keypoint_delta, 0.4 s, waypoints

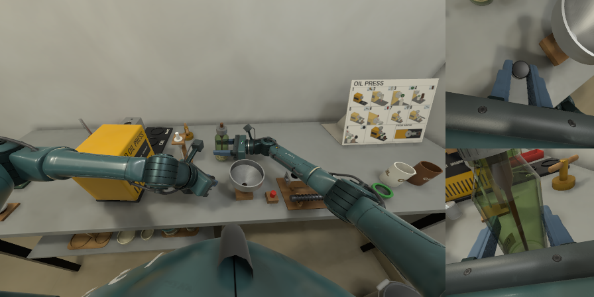R -21 432 477, -97 17 17, 17 0 99, 57. L -39 408 289, 42 79 45, 73 0 -68, 22. Base. Head 3 43. Camera 492, 0 68 74, 100 0 0

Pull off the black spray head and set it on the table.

R500507499503506511501506491 L506556480493499501528500475 B500500500 E500499
